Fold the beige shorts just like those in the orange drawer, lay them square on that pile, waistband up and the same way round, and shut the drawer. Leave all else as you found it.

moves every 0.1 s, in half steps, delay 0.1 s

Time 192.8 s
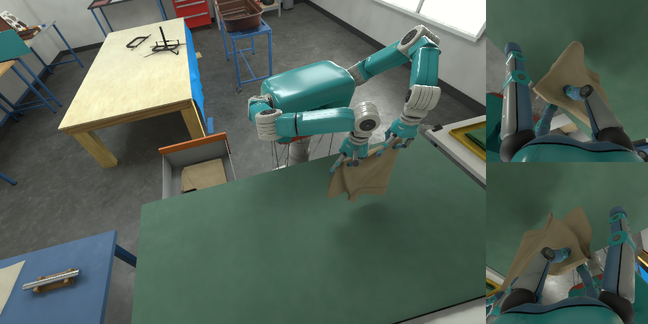C549 R577666381500600500457500590005t500500621i579500621m500518621r424500621e509628400 L624666398500600500543500410005t500501621i582500619m500482621r424500622e649604464

B454500500
B448500500
B443500500
B439500500
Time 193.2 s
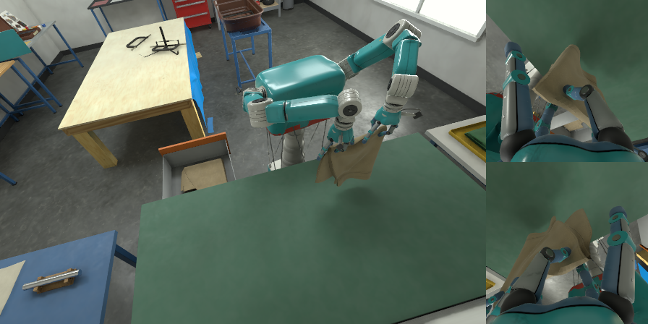C549 R570666401500600500457500590005t500500621i579500621m500518621r423500621e503628418 L617666418500600500543500410005t500501621i583500619m500482621r424500622e643604482

B435500500
B431500501
B429500501
B428500501
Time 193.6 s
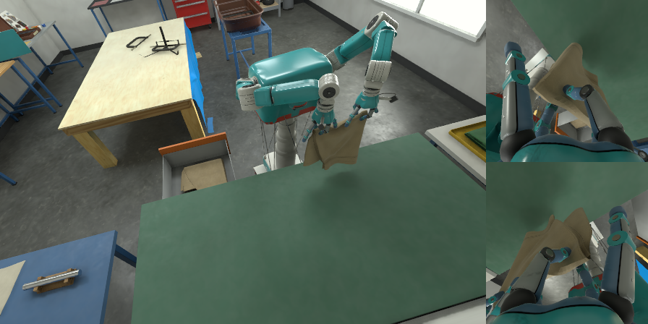C549 R561666428500600500457500590005t500500621i579500621m500518621r423500621e494628444 L608666444500600500543500410005t500501621i583500619m500482621r424500622e634604508

B427500501
B427500501
B428500501
B430500501
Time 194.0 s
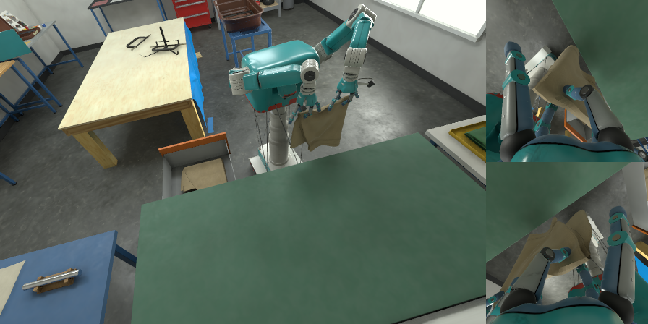C549 R550666457500600500457500590005t500500621i579500621m500518621r423500621e483628473 L598666474500600500543500410005t500501621i583500619m500482621r424500622e623604537

B433500501
B436500501
B441500501
B446500501
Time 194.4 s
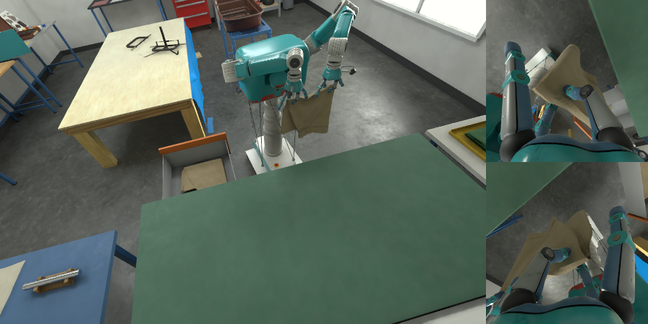C549 R541666484500600500457500590005t500500621i579500621m500518621r423500621e474628500 L588666501500600500543500410005t500501621i583500619m500482621r424500622e614605565

B452500501
B458500501
B464500501
B472500501
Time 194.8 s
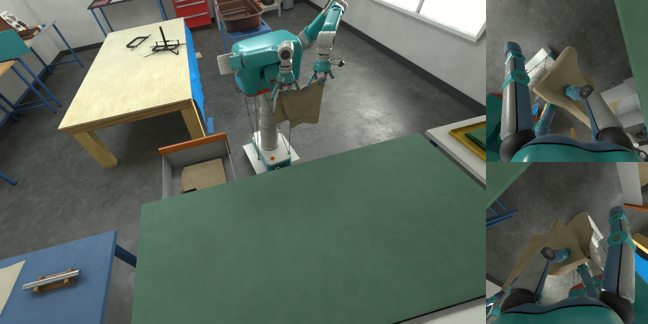C549 R535666502500600500457500590005t500500621i579500621m500518621r424500621e467628520 L582666519500600500543500410005t500501621i583500619m500482621r424500622e607604585

B479500500
B487500500
hold
B499500497
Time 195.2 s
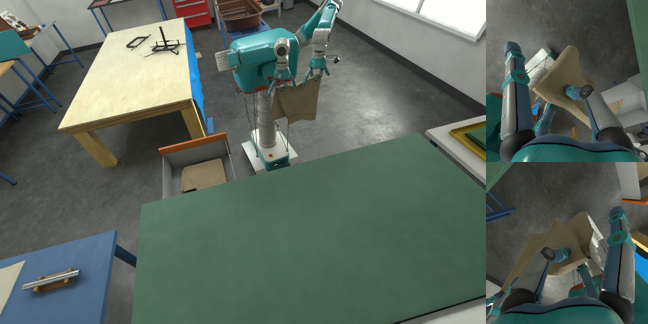C549 R532666510500600500457500590005t500500621i579500621m500518621r423500621e464628529 L579666527500600500543500410005t500501621i583500619m500482621r424500622e604604594

B500500491
B500500483
B500499475
B501499469
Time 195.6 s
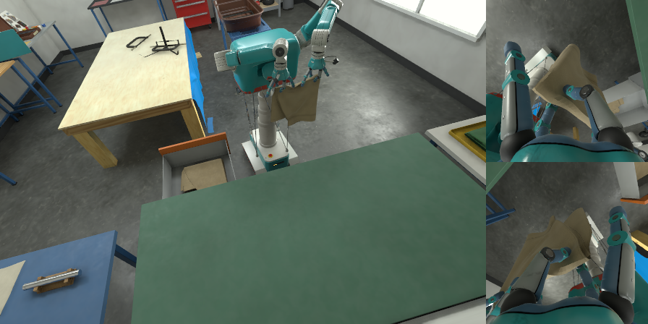C549 R529666510500600500459500591005t500500621i579500621m500518621r423500621e462628530 L577666525500600500541500409005t500501621i583500619m500482621r424500622e603604593

R498496501 B501498464
B500496459
L498496501 B500495454
R497496503 B500493449
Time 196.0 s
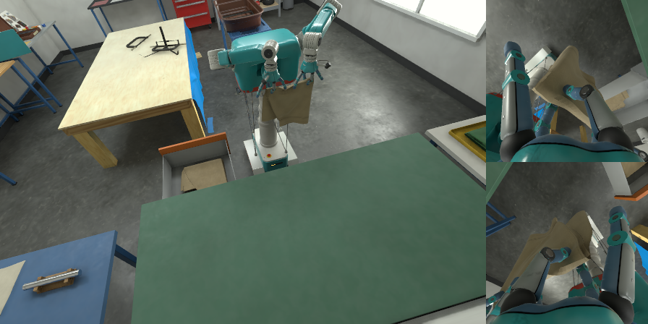C549 R517666509500600500469500595005t500500621i579500621m500518621r423500621e453628536 L566666519500600500531500405005t500501621i583500619m500482621r424500622e600605584

B500491446
B500489441
L500498500 B501487437
R498496502 B501485434
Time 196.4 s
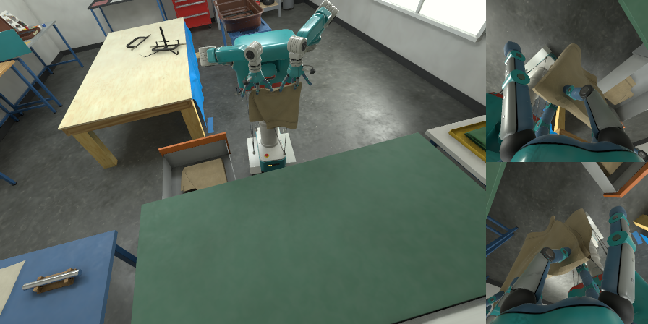C549 R497666511500600500486500599005t500500621i579500621m500518621r423500621e440628548 L547666512500600500514500401005t500501621i583500619m500482621r424500622e592605571

B501482432
L500496502 B501480428
B502477423
B503474420
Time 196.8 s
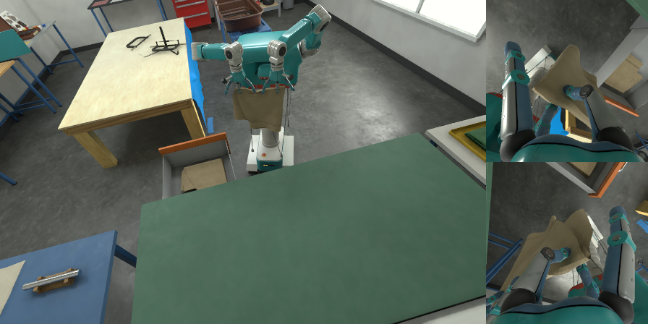C549 R474666518500600500507500600005t500500621i579500621m500518621r423500621e426628566 L524666509500600500493500400005t500501621i583500619m500483621r424500622e580605556

R496498501 L498498500m500517491 B505471419
B505468425
B506465434
B505462436
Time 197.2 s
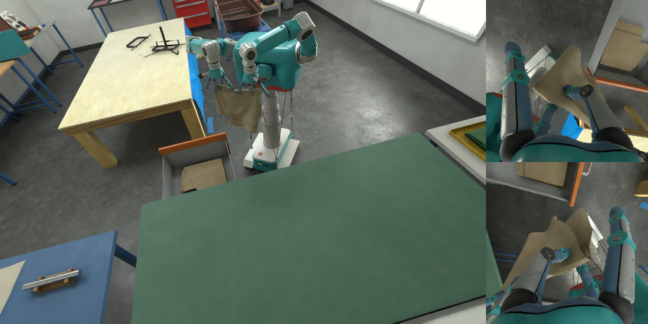C549 R446666532500600500534500594005t500500621i579500621m500518621r423500621e414628592 L491666510500600500466500406004t500501621i583500619m500483621r424500622e559605541

B505459436
B504456436
B503453438
B503450441
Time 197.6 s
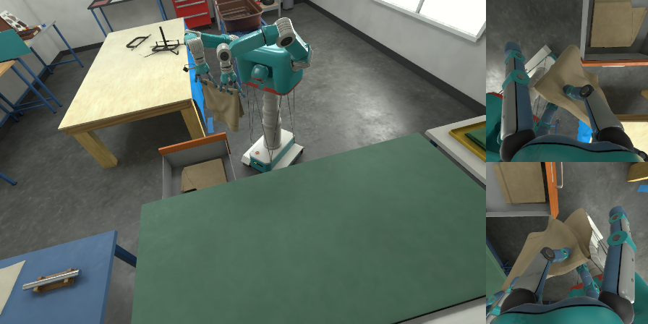C549 R424666551500600500557500582005t500500621i579500621m500518621r423500621e408628617 L462666518500600500443500418005t500501621i583500619m500483621r424500622e536605530

B503447444
L500496500 B503444445
B502442448
B502439451
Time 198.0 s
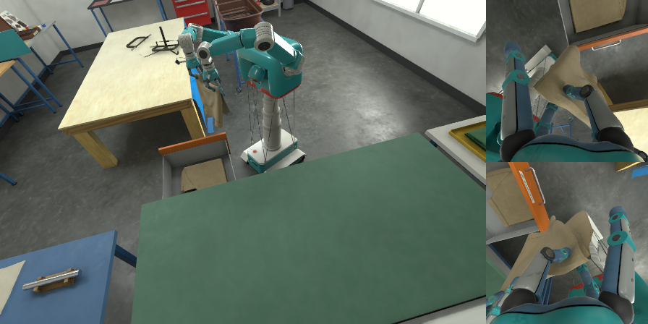C549 R409666571500600500574500567005t500500621i579500621m500518621r423500621e408628640 L438666530500600500426500433004t500501621i583500619m500483621r424500622e513605526

B502436456
B501434460
B500431464
R502496501 B500429469
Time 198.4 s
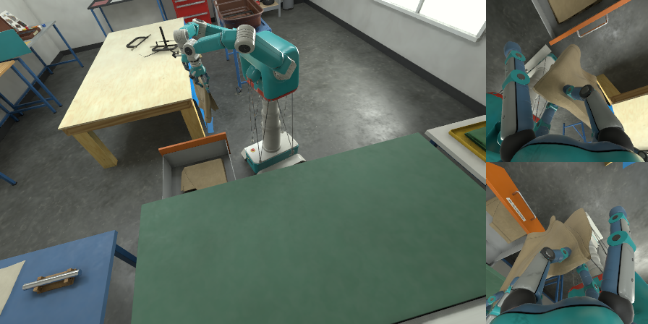C549 R399666591500600500586500551005t500500620i579500621m500518621r423500621e412628658 L420666545500600500414500449004t500501621i583500619m500483621r424500622e492605526

B500427474
B499425479
B498423485
B498421491
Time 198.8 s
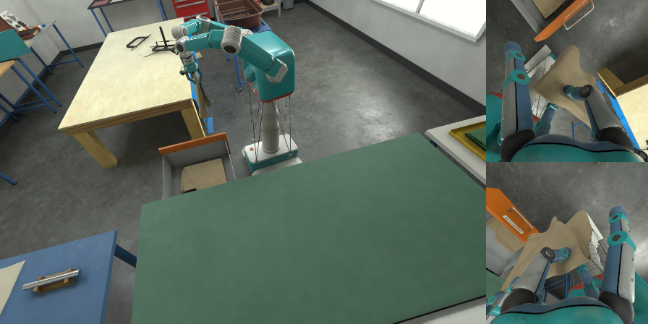C549 R394666605500600500592500539004t500500620i579500621m500518621r423500621e417628671 L409666557500600500408500461004t500501621i583500619m500483621r424500622e476605528

B497420497
B497418503
R505496497502498500500 B496418502
B495419494
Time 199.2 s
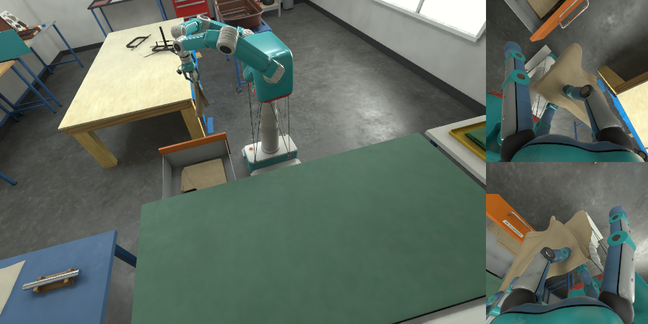C549 R393666607500600500593500536004t500500620i579500621m500518621r423500621e418628674 L406666559500600500407500464004t500501621i583500619m500483621r424500622e471605529

B497419490
B504420478
B516419499
L493502496 B526420520
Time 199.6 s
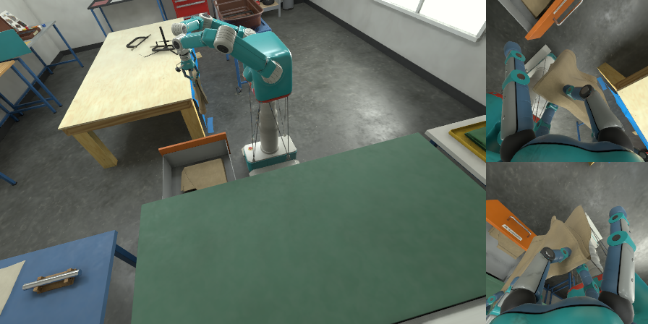C549 R391665614500600500595500532004t500500620i579500621m500518621r423500621e419628678 L402665565500600499405500468004t500501621i583500619m500483621r424500622e466605531

B533421523
B539422523
R501496506 B546423523
B554424523
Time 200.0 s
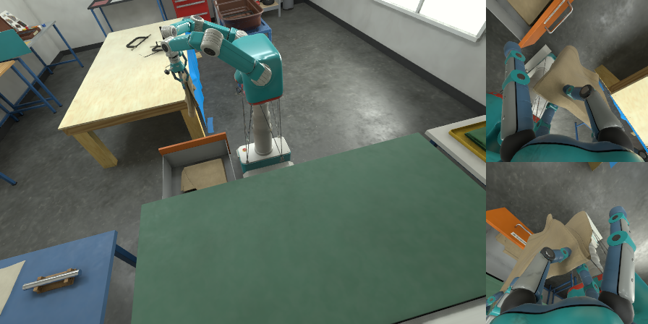C549 R375666610500600500595500532004t500500620i579500621m500518621r423500621e405628675 L386666561500600500405500468004t500501621i583500619m500483621r424500622e452604528

B560425523
B565426524
B569427524
B571429524
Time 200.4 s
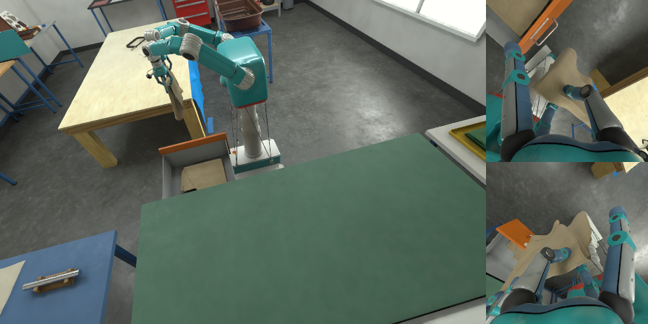C549 R350666604500600500595500532004t500500620i579500621m500518621r423500621e381628670 L361666555500600500405500468004t500501621i583500619m500483621r424500622e427605523

B572430524
B572431524
B572433524
L502496498 B569434524
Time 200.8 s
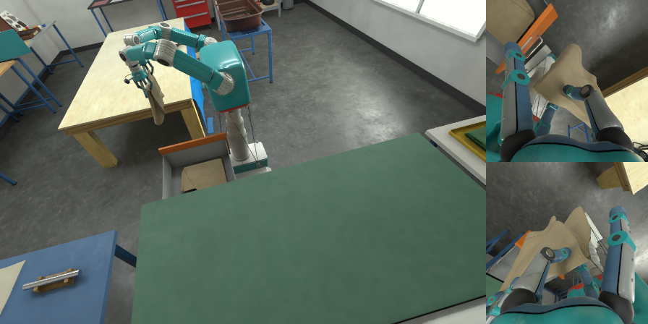C549 R320666598500600500595500532004t500500620i579500621m500518621r423500621e352628663 L331666549500600500405500468004t500501621i583500619m500483621r424500622e398605517

B565435524
B561436524
B555437525
R504496501 B549438525
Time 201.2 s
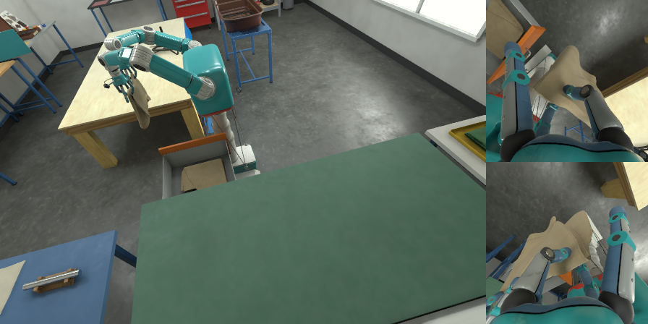C549 R293666592500600500595500532004t500500620i579500621m500518621r423500621e325628658 L304666543500600500405500468004t500501621i583500619m500483621r424500622e371604511

B542438525
B535439525
B526439525
B517439525
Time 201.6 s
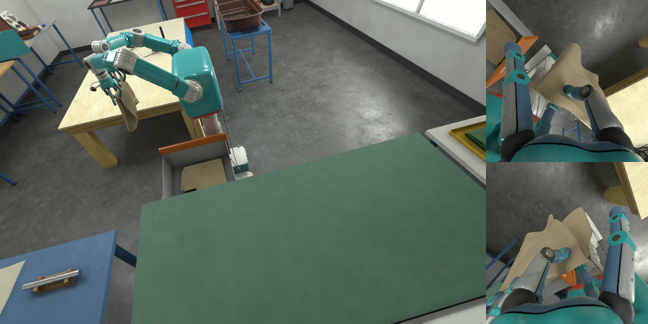C549 R277666589500600500595500532004t500500620i579500621m500518621r423500621e307628654 L288666539500600500405500468004t500501621i583500619m500483621r424500622e353604507

B509439525
hold
hold
hold
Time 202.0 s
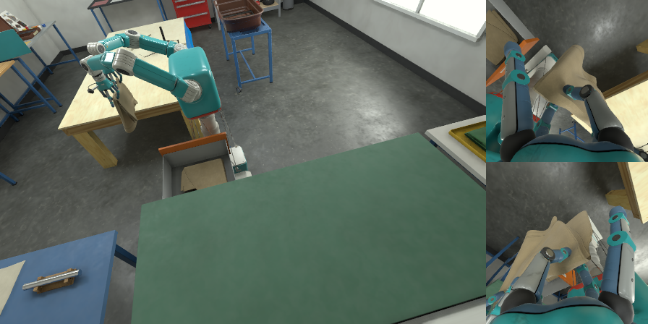C549 R275666581500600500592500538004t500500620i579500621m500518621r423500621e300628650 L289666533500600500407500462004t500501621i583500619m500483621r424500622e352604505

hold
hold
hold
hold
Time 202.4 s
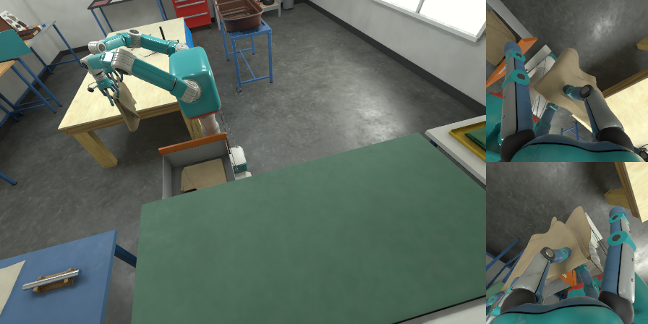C549 R274666587500600500594500534004t500500620i579500621m500518621r423500621e301628652 L286666538500600500406500467004t500501621i583500619m500483621r424500622e350605506

hold
hold
R503496503 B500500499
R499498502
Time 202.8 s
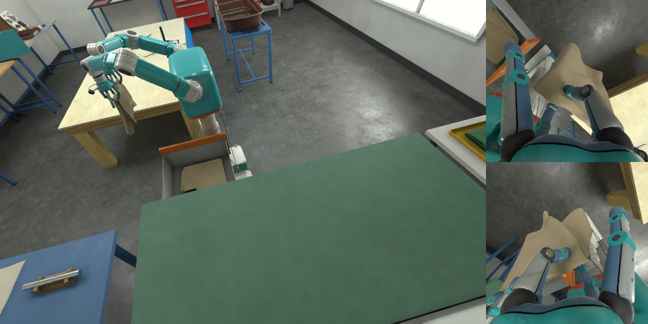C549 R275666582500600501593500538004t500500620i579500621m500518621r423500621e299628648 L289666533500600500407500463004t500501621i583500619m500483621r424500622e354604504

R499500496 L500498494
R503496503 L502496501
hold
R502494501 L504496499
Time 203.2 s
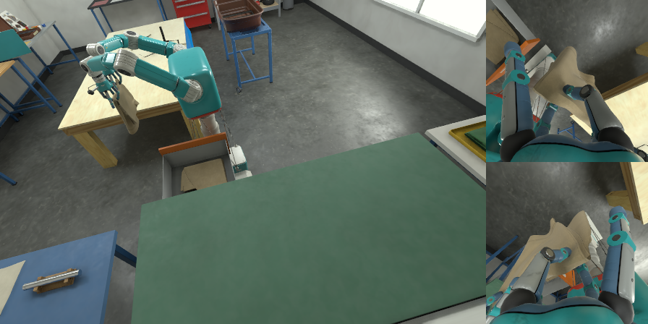C549 R275666581500600500592500538004t500500620i579500621m500518621r423500621e298628647 L288666533500600500407500462004t500501621i583500619m500483621r424500622e354605504

R501498496
hold
hold
L504494501
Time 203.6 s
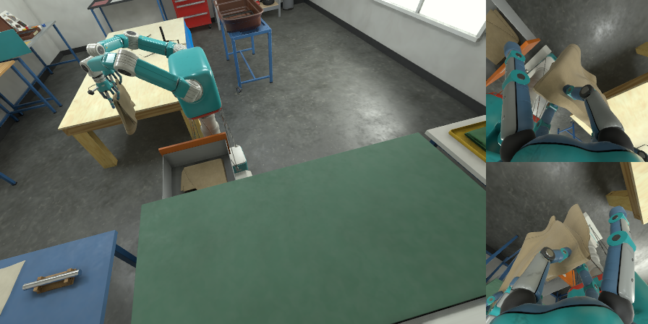C549 R275666581500600500592500538004t500500620i579500621m500518621r423500621e298628647 L289666532500600500407500462004t500501621i583500619m500483621r424500622e354605504

R500496500
hold
hold
hold
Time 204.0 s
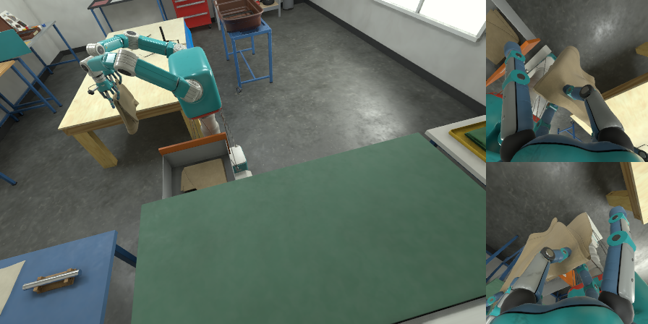C549 R275666581500600500592500538004t500500620i579500621m500518621r423500621e299628647 L289666532500600500407500462004t500501621i583500619m500483621r424500622e354605504

hold
hold
hold
hold
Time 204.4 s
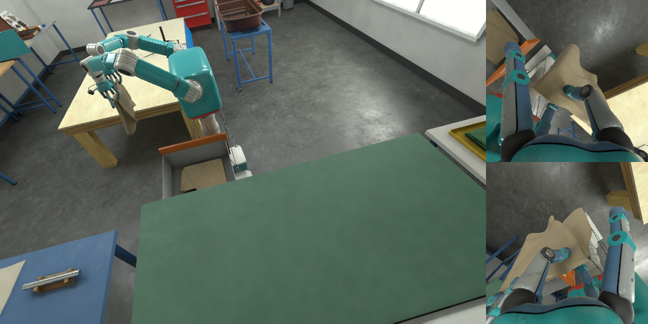C549 R275666581500600500592500538004t500500620i579500621m500518621r423500621e299628647 L289666532500600500407500462004t500501621i583500619m500483621r424500622e354605504

hold
hold
hold
hold
